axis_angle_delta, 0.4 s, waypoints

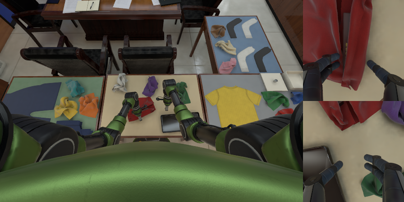R 431 -118 852, 5 0 -100, 100 0 5, 50, tips 0 -34 145, 12 33 147, -12 33 147. L 356 110 803, 0 0 -100, -91 -41 0, 65, tips 0 41 145, 12 -41 146, -12 -40 147. Base. Head 0 69. Camera 89 0 1808, 36 0 -93, 0 -100 0

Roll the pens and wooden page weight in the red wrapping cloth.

right position: 0.0 0.0 0.0; gripper: 5.1; thumb: 0.0 0.0 0.0; index: 0.0 0.0 0.0; middle: 0.0 0.0 0.0
left position: 0.0 0.0 -0.5; rotation: 0.42 -0.82 -0.39 0.1; gripper: 6.6; thumb: 0.0 0.0 0.0; index: 0.0 0.0 0.0
base: 0.0 0.0 0.0
